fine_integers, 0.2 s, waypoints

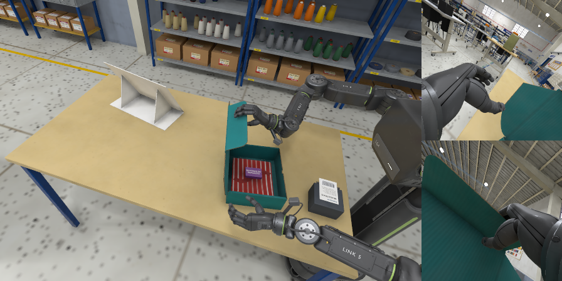R 708 -39 332, 93 0 -38, 38 1 93, 27, tips 13 20 104, 18 60 105, 4 59 106, -10 60 102, -23 60 92. L 687 277 257, 54 -78 -31, -82 -57 0, 51, tips 13 -8 105, 18 -71 105, 3 -72 105, -11 -73 102, -24 -74 91. Base. Camera 788 648 906, 2 -70 -72, -99 -10 7
70827,-3901,33184,14817,14899,9961,2651,1286,2033,10446,1772,5954,10533,379,5935,10583,-1017,5989,10223,-2280,6014,9155,68671,27659,25739,19326,-10079,13987,5138,1284,-751,10471,1770,-7135,10529,343,-7163,10531,-1076,-7256,10235,-2352,-7413,9128,0,0,0

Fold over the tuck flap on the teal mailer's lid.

70903,-3903,33087,14823,14908,9952,2402,1301,2025,10448,1768,5693,10485,394,5689,10544,-1019,5724,10215,-2251,5752,9144,68700,27658,25722,19332,-10077,13978,5182,1292,-722,10472,1768,-7153,10529,343,-7180,10533,-1077,-7239,10235,-2349,-7398,9132,6,2,0
